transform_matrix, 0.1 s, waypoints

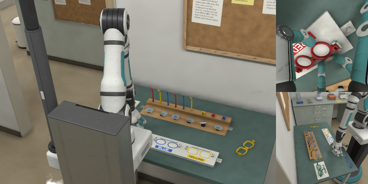R 351 94 18, 3 -2 -100, 100 -9 3, 51, tips 0 -34 133, 103 -34 137, 20 26 132, -21 27 133, -100 -32 139. Base. Camera -825 -571 1146, 74 39 -55, 43 -90 -5
matrix: 0.094 0.995 0.027 0.351 0.995 -0.094 -0.024 0.094 -0.021 0.029 -0.999 0.018; gripper: 0.051; thumb: 0.000 -0.034 0.133; index: 0.103 -0.034 0.137; middle: 0.020 0.026 0.132; ring: -0.021 0.027 0.133; little: -0.100 -0.032 0.139
base: 0.000 0.000 0.000

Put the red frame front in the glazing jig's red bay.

matrix: 0.086 0.996 0.022 0.351 0.996 -0.086 -0.022 0.095 -0.020 0.024 -1.000 0.039; gripper: 0.052; middle: 0.021 0.027 0.133; ring: -0.021 0.026 0.134; little: -0.099 -0.032 0.140
base: 0.000 0.001 -0.001
